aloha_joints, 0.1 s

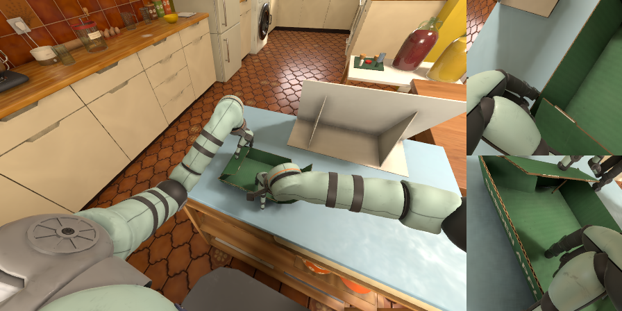R joints 82 21 -86 97 65 -70 96, 417 113 17, -17 7 -98, 85 52 -11, 58, tips 12 -11 103, 13 83 105, 5 37 63. L joints 41 21 -4 95 73 -131 54, 535 220 60, -28 6 -96, -93 22 29, 56, tips 17 7 103, 13 -88 104, 5 -36 62. Torso joints 224. Base. Camera 139 36 544, 56 33 -76, 44 -90 -7
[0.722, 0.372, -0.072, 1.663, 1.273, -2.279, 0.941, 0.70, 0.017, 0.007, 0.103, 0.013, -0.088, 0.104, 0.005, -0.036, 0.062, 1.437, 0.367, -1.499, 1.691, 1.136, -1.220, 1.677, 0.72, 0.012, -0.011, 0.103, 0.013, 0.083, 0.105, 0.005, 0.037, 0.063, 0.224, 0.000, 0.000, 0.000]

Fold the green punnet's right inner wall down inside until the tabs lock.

[0.766, 0.396, -0.053, 1.591, 1.357, -2.367, 0.968, 0.69, 0.017, 0.006, 0.103, 0.013, -0.089, 0.104, 0.005, -0.036, 0.062, 1.434, 0.345, -1.513, 1.636, 1.200, -1.206, 1.629, 0.54, 0.013, -0.010, 0.103, 0.013, 0.074, 0.107, 0.005, 0.037, 0.062, 0.222, 0.000, 0.000, 0.001]
